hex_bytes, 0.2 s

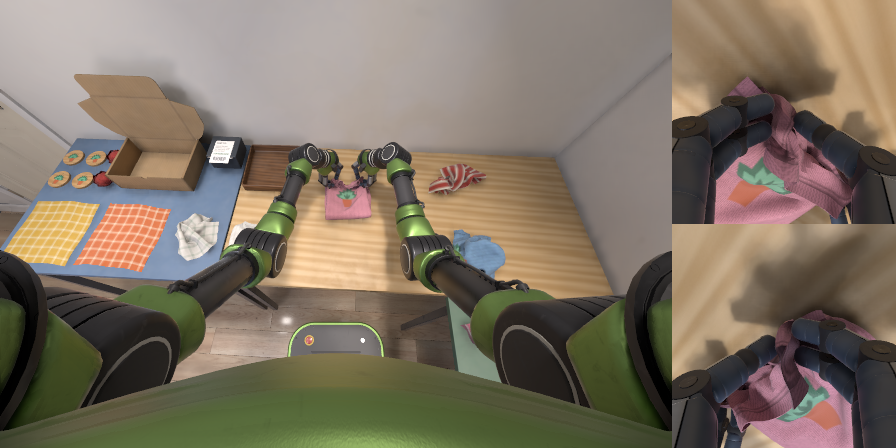R 96 810 606, -17 98 10, 70 19 -69, 9, tips 0 -12 143, 12 14 145, -12 14 145. L -11 811 605, 17 98 10, 70 -19 69, 14, tips 0 16 145, 12 -16 146, -12 -16 146. Base. Head 0 63. Camera 852, 0 89 45, 100 0 0

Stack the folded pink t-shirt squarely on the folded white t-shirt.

8737A67EC8658797E0E548007FC80F80080080080081080687A8577F278785C82AE1A800800800800800800800800800800800800800800
